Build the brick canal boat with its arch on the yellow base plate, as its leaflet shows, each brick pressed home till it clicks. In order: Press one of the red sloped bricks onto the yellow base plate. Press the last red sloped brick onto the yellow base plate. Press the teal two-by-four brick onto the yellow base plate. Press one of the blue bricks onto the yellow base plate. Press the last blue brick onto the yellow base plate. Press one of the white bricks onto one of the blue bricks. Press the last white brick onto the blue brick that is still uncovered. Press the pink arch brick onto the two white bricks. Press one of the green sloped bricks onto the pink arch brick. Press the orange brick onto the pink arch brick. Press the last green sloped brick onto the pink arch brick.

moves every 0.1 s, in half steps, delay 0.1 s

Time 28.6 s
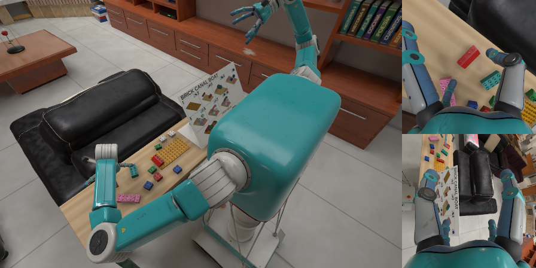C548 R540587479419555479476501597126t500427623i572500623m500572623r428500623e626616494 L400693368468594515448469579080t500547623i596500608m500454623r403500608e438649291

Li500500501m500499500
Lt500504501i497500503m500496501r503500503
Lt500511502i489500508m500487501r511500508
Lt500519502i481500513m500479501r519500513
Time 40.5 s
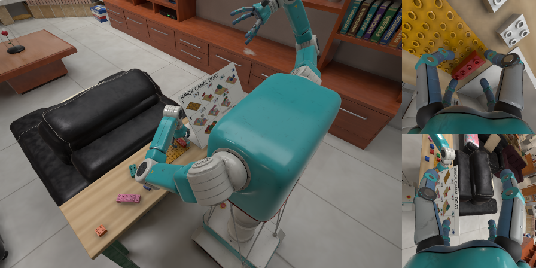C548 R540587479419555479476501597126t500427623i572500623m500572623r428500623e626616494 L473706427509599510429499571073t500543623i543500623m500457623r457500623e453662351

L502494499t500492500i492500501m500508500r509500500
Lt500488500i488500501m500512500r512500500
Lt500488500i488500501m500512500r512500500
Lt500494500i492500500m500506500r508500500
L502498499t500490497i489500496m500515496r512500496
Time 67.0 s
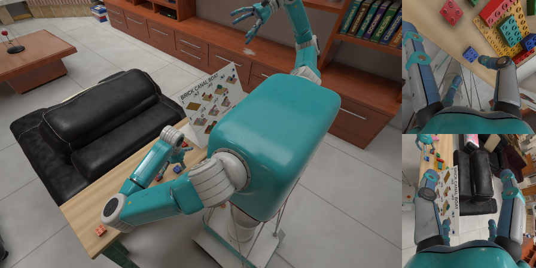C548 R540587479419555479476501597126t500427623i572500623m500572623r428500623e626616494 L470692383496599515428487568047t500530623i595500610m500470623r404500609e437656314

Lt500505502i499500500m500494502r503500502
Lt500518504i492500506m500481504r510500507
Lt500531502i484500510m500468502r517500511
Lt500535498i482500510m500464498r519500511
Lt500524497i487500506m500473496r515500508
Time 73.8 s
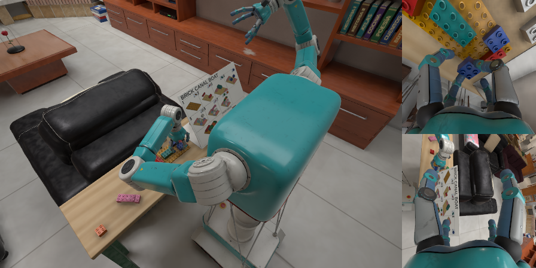C548 R540587479419555479476501597126t500427623i572500623m500572623r428500623e626616494 L472701415510600500430506571025t500519623i543500625m500481623r457500624e443653347

L503512500
L504510502
L503506500
L502504499
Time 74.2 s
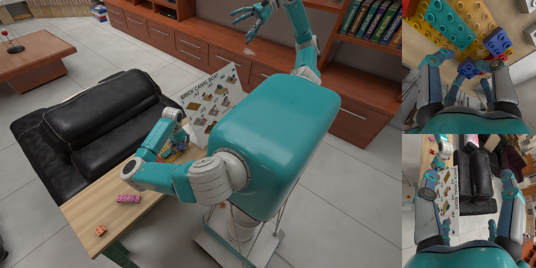C548 R540587479419555479476501597126t500427623i572500623m500572623r428500623e626616494 L472704415508600501430505571025t500519623i543500625m500481623r457500624e444654347

L500502500
L500502500
hold
L502500499
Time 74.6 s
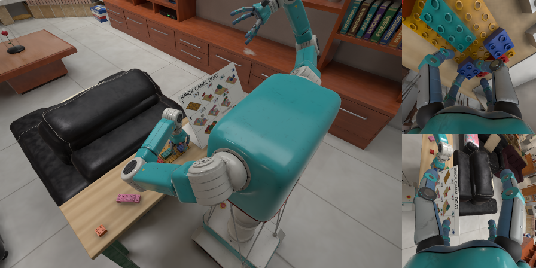C548 R540587479419555479476501597126t500427623i572500623m500572623r428500623e626616494 L473706415508600501430505571025t500519623i543500625m500481623r457500624e444655347

L502502499
L502502499
L500506500
L499510498
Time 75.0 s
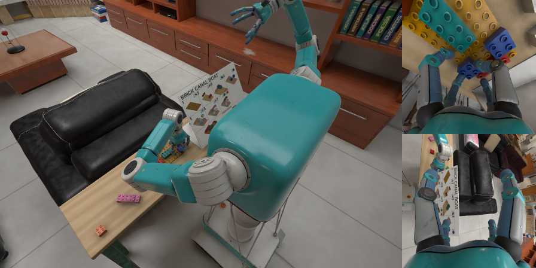C548 R540587479419555479476501597126t500427623i572500623m500572623r428500623e626616494 L473706415508600501430505571025t500519622i543500625m500481623r457500624e444655347

L500514497
L500518497
L500516497i509500499r490500499
Li510500498r489500498
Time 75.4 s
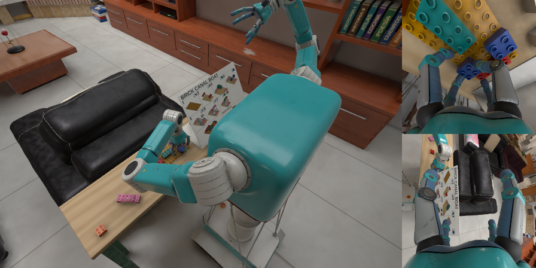C548 R541587479419555479476501597126t500427623i572500623m500572623r428500623e626616494 L473707416508600501430505571025t500519622i543500625m500480622r456500624e444656347

L500508497i510500498r489500498
L500500497i508500498
L500500497r500500499
Li506500499r503500500
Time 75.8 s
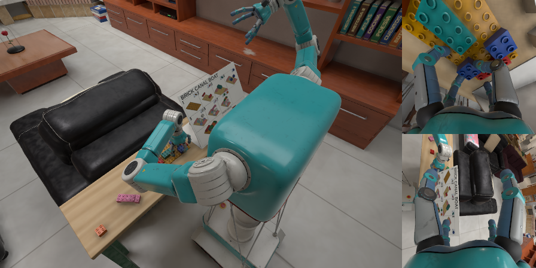C548 R541587479419555479476501597126t500427623i572500623m500572623r428500623e626616494 L473708416508600501430505571025t500518622i551500623m500480622r446500623e444656347

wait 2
L500498497t500488494i500500501m500519491r500500501
L500494497t500499500i499500500m500501500r499500500
L500490497t500501500i501500500m500499500r497500500
L500484500t500502500i503500500m500498500r496500500
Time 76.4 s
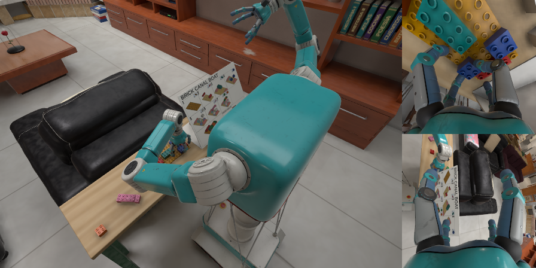C548 R540587479419555479476501597126t500427623i572500623m500572623r428500623e626616494 L473707415508600501430505571027t500520622i553500623m500480622r447500623e444656347

L498466497t500503499i505500499m500497499r495500499
L493450490t500509500i504500500m500491500r496500500
L472448468503500500500t500515500i499500500m500485500r501500500
L452450453506500505500t500513501i496500501m500487501r504500501
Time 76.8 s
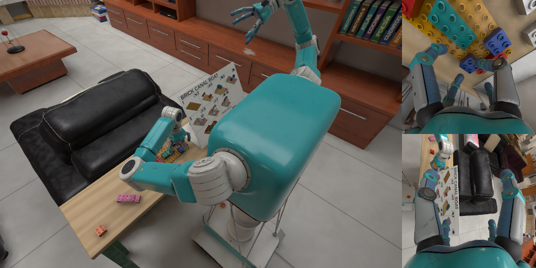C548 R540587479419555479476501597126t500427623i572500623m500572623r428500623e626616494 L472701414508600501430505571035t500524622i556500622m500476622r442500622e442653346

L448452475523500518500i494500501r507500501
L454456518538500529500i493500500r508500500
L450468555536500526500i492500500m500498500r508500500
L444482574524500517500t500501500i492500500r508500500
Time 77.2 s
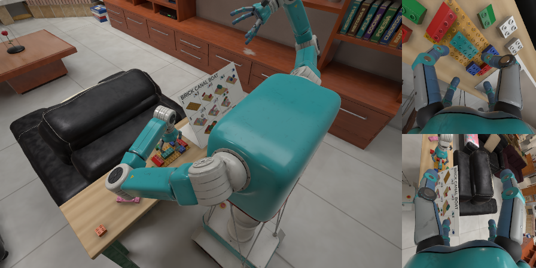C548 R540587479419555479476501597126t500427623i572500623m500572623r428500623e626616494 L462693410499599513430490571059t500537623i552500623m500464623r447500623e436648336

L449496573515500511500i492500500r507500500
L459504560511498509500i493500500r508500500
L477512536507500507500i493500500r508500500
L492518513506500505500
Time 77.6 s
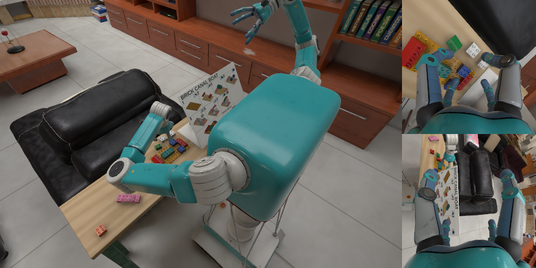C548 R540587479419555479476501597126t500427623i572500623m500572623r428500623e626616494 L450691427486594530432469567062t500538623i542500623m500462623r457500623e437647341

L498516501
L499506498
L500500500
hold
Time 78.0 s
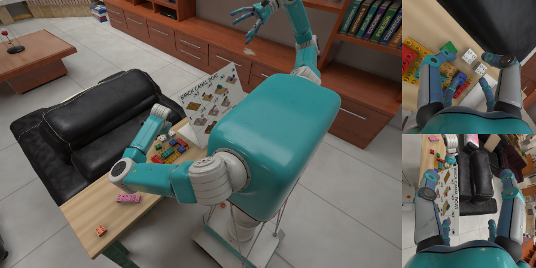C548 R540587479419555479476501597126t500427623i572500623m500572623r428500623e626616494 L448694429484593533433465566062t500538623i538500623m500462623r462500623e437648342

hold
hold
L497508510491502491500t500495500i495500500m500505500r505500500
L493518522481504484500
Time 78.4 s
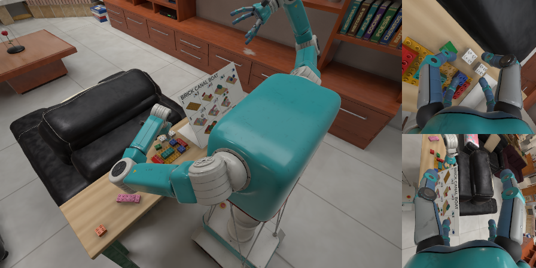C548 R540587479419555479476501597126t500427623i572500623m500572623r428500623e626616494 L448695429485594532433466566062t500538623i538500623m500462623r462500623e437648342

L491522526478504479500t500495500i495500500m500505500r505500500
L492524523474504477500t500498500i498500500m500502500r502500500
L494530516477504477500t500493498i490500497m500510497r510500497
L498536511482504481500t500498500i498500500m500502500r503500500
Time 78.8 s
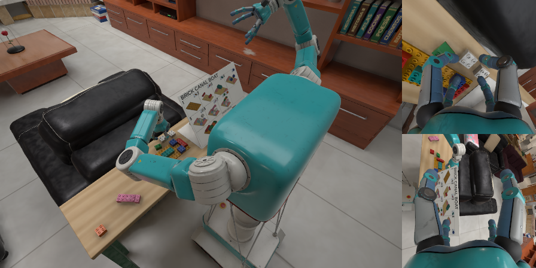C548 R540587479419555479476501597126t500427623i572500623m500572623r428500623e626616494 L447700433499599517432487572052t500532623i533500623m500467623r467500623e441646352

L499538506489502491500t500494499i490500498m500509498r509500498
L500530500t500502501i502500501m500498501r498500501
L500516497500500500500
hold
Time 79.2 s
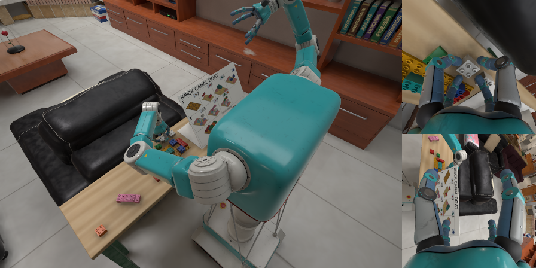C548 R540587479419555479476501597126t500427623i572500623m500572623r428500623e626616494 L447709434508599507432500574042t500529622i527500622m500473622r473500622e446647359

hold
hold
L500496500t500496500i497500500m500503500r503500500
Lt500488500i489500500m500511500r511500500
hold
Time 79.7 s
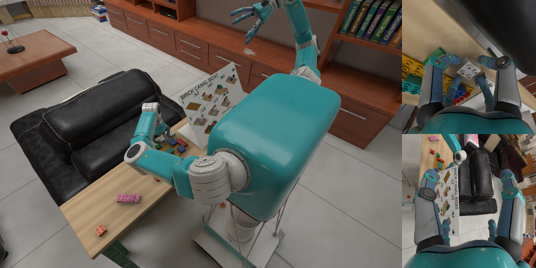C548 R540587479419555479476501597126t500427623i572500623m500572623r428500623e626616494 L446709434508599507432500574044t500529623i529500623m500471623r471500623e446647359

Lt500488500i489500500m500511500r511500500
L502496499t500489500i488500500m500512500r512500500
Lt500495497i493500497m500507497r506500497
Lt500486491i479500488m500521488r520500488
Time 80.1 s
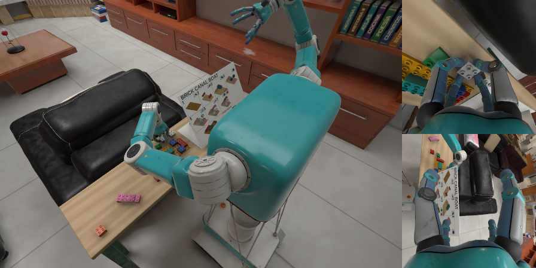C548 R540587479419555479476501597126t500427623i572500623m500572623r428500623e626616494 L446709434508599508432500574027t500519625i521500625m500479625r480500625e446647359

Lt500477484i468500476m500532476r531500477
L502494499t500475484i466500475m500534475r533500476
L502474499t500476485i467500476r532500478
L503454498501500502500i467500477m500533477
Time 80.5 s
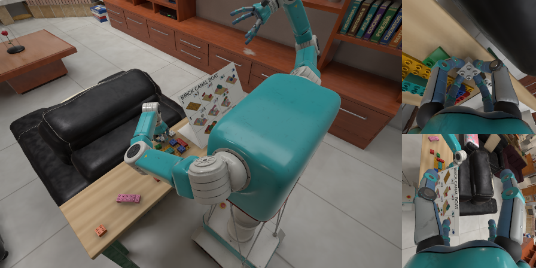C548 R540587479419555479476501597126t500427623i572500623m500572623r428500623e626616494 L447709434508599507432500574025t500519623i520500623m500480623r481500622e446647359

L518444485511500509500
L540444470520498518500
L560456453525496522500e475522430
L573470444523494518500
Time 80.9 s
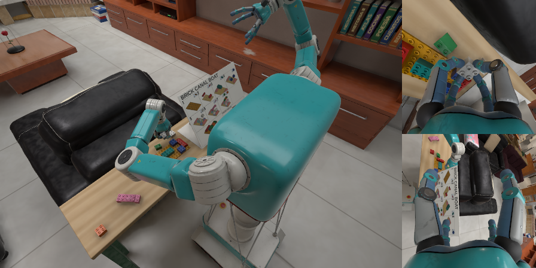C548 R540587479419555479476501597126t500427623i572500623m500572623r428500623e626616494 L452697430498598518432486572025t500518623i520500623m500480623r481500622e441646351

L577478443503496500500
L575482447479500481500
L563496458473500475500
L549512468477500482500
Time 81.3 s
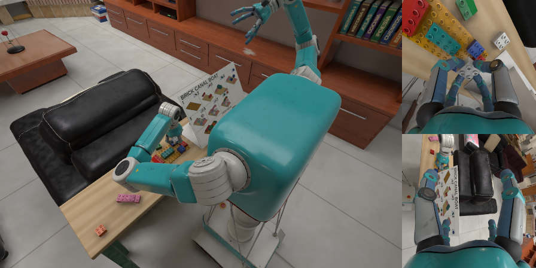C548 R540587479419555479476501597126t500427623i572500623m500572623r428500623e626616494 L468694419501599516430490571025t500518623i520500623m500480623r481500622e439650344

L528518480
L510516493495500496500
L502512499
L500508500
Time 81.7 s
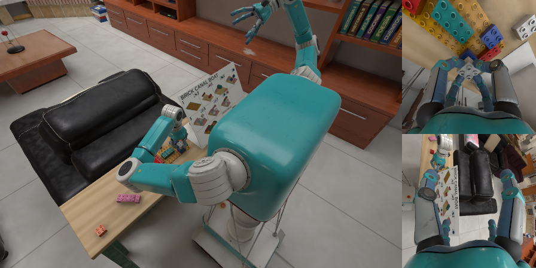C548 R540587479419555479476501597126t500427623i572500623m500572623r428500623e626616494 L473697415507599508429500571025t500518623i520500623m500480623r481500622e441652344

L500504500
hold
L502498499
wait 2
L501500502500500503500
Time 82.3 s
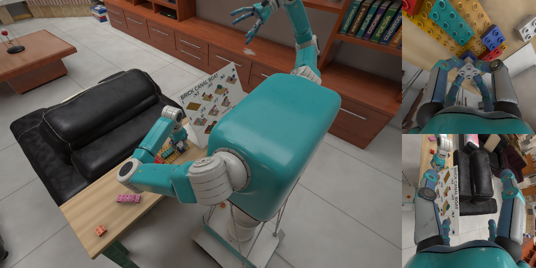C548 R540587479419555479476501597126t500427623i572500623m500572623r428500623e626616494 L473699415507599507429500571025t500518623i520500623m500480623r481500622e442653344

L501504502498500504500
L501504502
L500502500
L500502500
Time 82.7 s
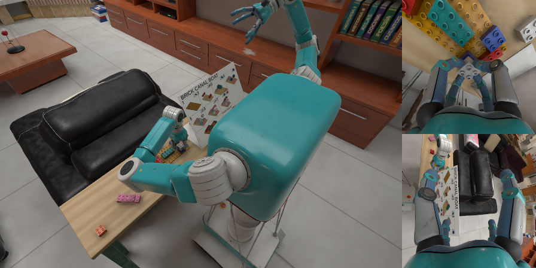C548 R540587479419555479476501597126t500427623i572500623m500572623r428500623e626616494 L473700415506600506429500571025t500518623i520500623m500480623r481500622e442653345

L502502499
L502502499
hold
L499500498
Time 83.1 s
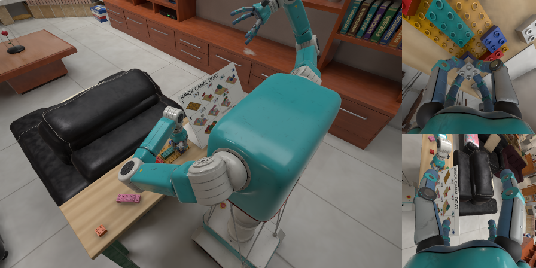C548 R540587479419555479476501597126t500427623i572500623m500572623r428500623e626616494 L473701415506600506429500571025t500518623i520500623m500480623r481500622e442654345

L499502498
L499508498
L499514498
L499518498
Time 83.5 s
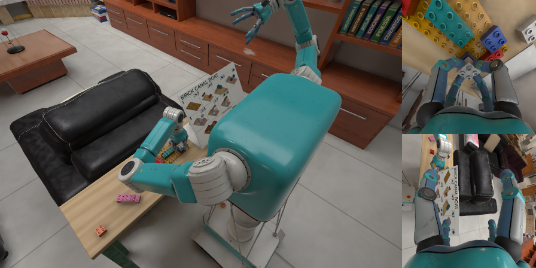C548 R541587479419555479476501597126t500427623i572500623m500572623r428500623e626616494 L473702416506600507429499571025t500518623i519500622m500480622r481500622e442654345

L499524498
L499524498
hold
L499516498
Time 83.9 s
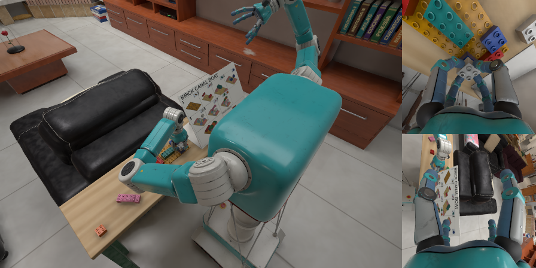C548 R541587478419554479476500597126t500427623i572500623m500572623r428500623e626616494 L473702416506600507430499571025t500518622i519500622m500480622r481500622e442654345

L499510498
L499510498
hold
hold
L499506498
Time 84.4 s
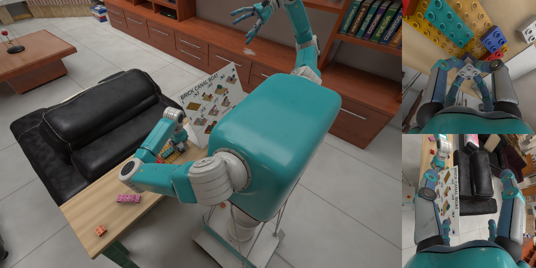C548 R541587479419555479476501597126t500427623i572500623m500572623r428500623e626616494 L473702416506600507429499571025t500518622i519500622m500480622r481500622e442654345

L499504498
L499502498
L498500497
L498502497
L499504498
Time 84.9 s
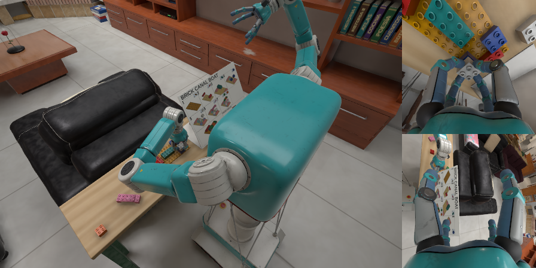C548 R541587479419555479476501597126t500427623i572500623m500572623r428500623e626616494 L473702415506600506429499571025t500518622i519500622m500480622r481500622e442654345

L500504500
L500506500
hold
L499508498
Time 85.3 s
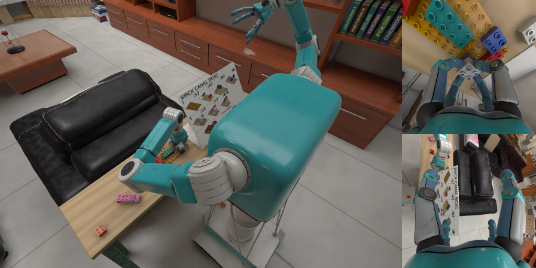C548 R541587479419555479476501597126t500427623i572500623m500572623r428500623e626616494 L472702415506600507429499571025t500518622i519500622m500480622r481500622e442654345

L499510498
L500510500
L500514500
L499520498
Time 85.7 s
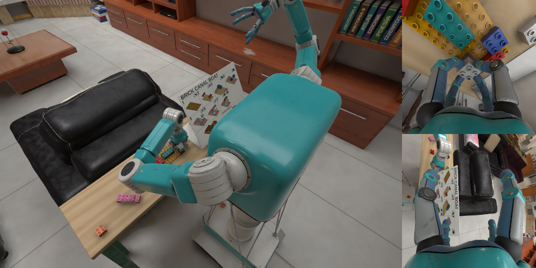C548 R541587479419555479476501597126t500427623i572500623m500572623r428500623e626616494 L472703415506600507429499571025t500518622i519500622m500480622r481500622e442654345

L499526498500498500500
L499532498
L499534498
hold
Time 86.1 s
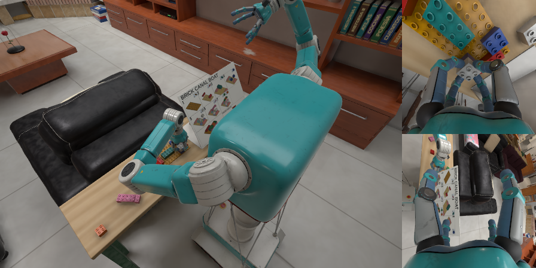C548 R541587478419554479476500597126t500427623i572500623m500572623r428500623e626616494 L472703415505600508429498571025t500518622i519500622m500480622r481500622e443654344

L499524498
L499516498
L499514498
hold
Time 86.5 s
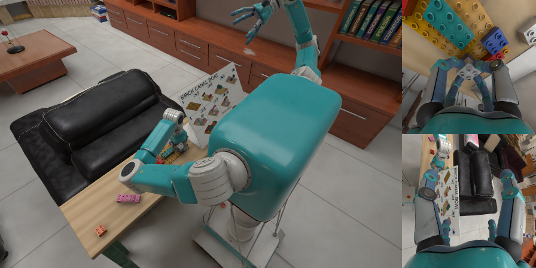C548 R541587479419555479476501597126t500427623i572500623m500572623r428500623e626616494 L472703415506600507429499571025t500518622i519500622m500480621r481500622e442654345

hold
L499510498t500488494i482500491m500518491r518500491
L499502498t500499500i499500500m500501500r501500500
L499496498t500501500i501500500m500499500r499500500
L500488500t500502500i502500500m500498500r498500500
L502470499t500503500i503500500m500497500r497500500
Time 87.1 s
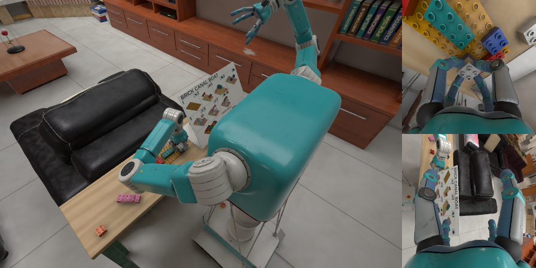C548 R540587479419555479476501597126t500427623i572500623m500572623r428500623e626616494 L472703415506600507429499570028t500520623i521500622m500478622r479500622e442654345

L498454504503500500500t500508500i507500500m500493500r493500500
L482456523511500502500t500509500i508500500m500492500r492500500
L465466547521498502500i506500501m500495501r494500501
L451486562524496500500m500497501
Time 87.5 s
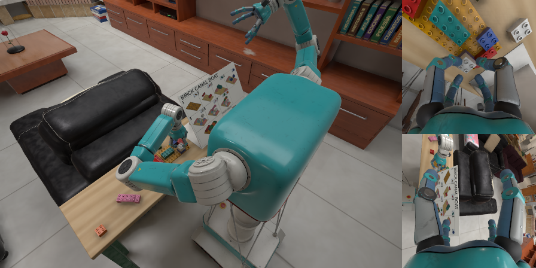C548 R541587479419555479476501597126t500427623i572500623m500572623r428500623e626616494 L471696418505599510429496570041t500527623i527500622m500473622r474500622e441651346

L447502567524496495500r498500501
L452506563518498487500i501500500r499500500
L459506553512500482500
L471504538507500485500
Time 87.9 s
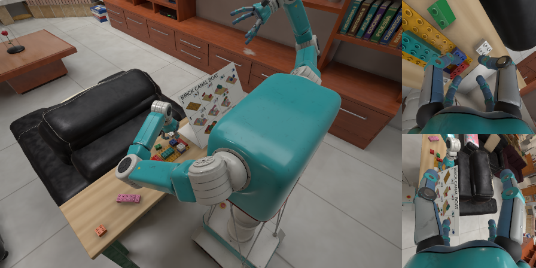C548 R540587479419555479476501597126t500427623i572500623m500572623r428500623e626616494 L460695432509596526427489567047t500530623i530500623m500470623r470500623e441650347

L482502523504500492500
L489498513
L495498503502500499500
hold
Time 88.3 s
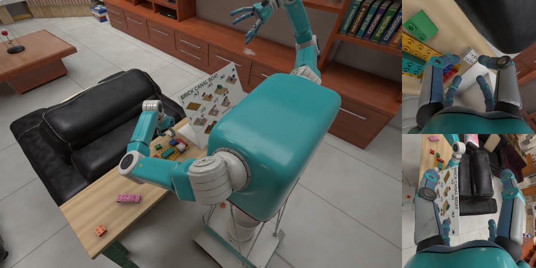C548 R540587479419555479476501597126t500427623i572500623m500572623r428500623e626616494 L455697438516594529426492567047t500530623i530500623m500470623r470500623e442649351

hold
L500496500
hold
L504498502498500501500
